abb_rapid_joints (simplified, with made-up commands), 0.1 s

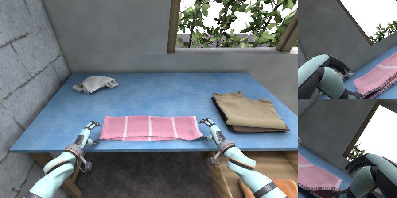R joints 14 37 -18 96 -14 -8 69, 577 -247 849, 68 35 -64, 69 0 73, 54, tips 12 6 105, 18 73 105, 3 73 105. L joints 10 29 -12 100 13 -10 35, 560 233 848, 69 -34 -64, -68 -1 -73, 54, tips 12 -5 104, 18 -73 105, 4 -73 105. Torso joints 241. Base. Head 0 32. Camera 150 0 1377, 78 0 -63, 0 -100 0
T_ROB_R: MoveAbsJ [14.2,37.0,-17.8,95.6,-13.9,-8.0,68.6], v10, fine, tool0;
T_ROB_R: g_MoveTo 54.3;
T_ROB_R: Set_thumb [12.2,6.2,104.6];
T_ROB_R: Set_index [17.6,73.1,105.4];
T_ROB_R: Set_middle [3.2,73.1,105.4];
T_ROB_L: MoveAbsJ [9.9,29.5,-12.2,99.6,13.3,-10.1,34.5], v10, fine, tool0;
T_ROB_L: g_MoveTo 54.5;
T_ROB_L: Set_thumb [12.4,-5.5,104.4];
T_ROB_L: Set_index [17.6,-72.5,105.2];
T_ROB_L: Set_middle [3.7,-72.6,105.1];
Set_torso [240.7];
Set_base [0.0,0.0,0.0];
Set_head [0.0,31.5];

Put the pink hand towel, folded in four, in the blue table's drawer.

T_ROB_R: MoveAbsJ [12.6,38.4,-17.1,97.2,-13.4,-7.6,68.8], v80, fine, tool0;
T_ROB_R: g_MoveTo 54.5;
T_ROB_R: Set_thumb [12.3,6.0,104.6];
T_ROB_R: Set_index [17.6,73.3,105.4];
T_ROB_R: Set_middle [3.3,73.3,105.5];
T_ROB_L: MoveAbsJ [8.2,30.6,-11.8,101.5,13.8,-10.1,34.8], v80, fine, tool0;
T_ROB_L: Set_thumb [12.5,-5.5,104.4];
T_ROB_L: Set_index [17.6,-72.7,105.2];
T_ROB_L: Set_middle [3.7,-72.8,105.2];
Set_base [0.3,0.0,0.0];
